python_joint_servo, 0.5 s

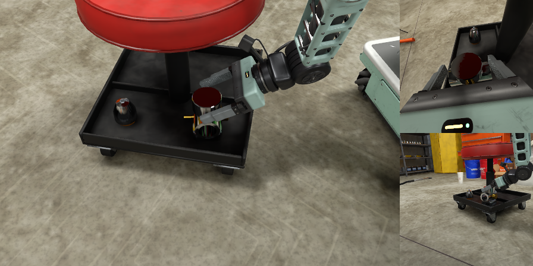R joints -23 63 -22 128 13 -64 24, 757 -150 185, 86 -19 -47, -21 -98 0, 96. Torso joints 50. Camera 887 430 775, -12 -64 -76, -98 22 -2
arm.servo_j([-0.407, 1.102, -0.390, 2.226, 0.219, -1.116, 0.422])
arm.gripper.move(0.096)
torso.move(0.050)

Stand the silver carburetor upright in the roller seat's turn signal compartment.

arm.servo_j([-0.477, 1.028, -0.373, 2.458, 0.267, -1.257, 0.442])
torso.move(0.049)
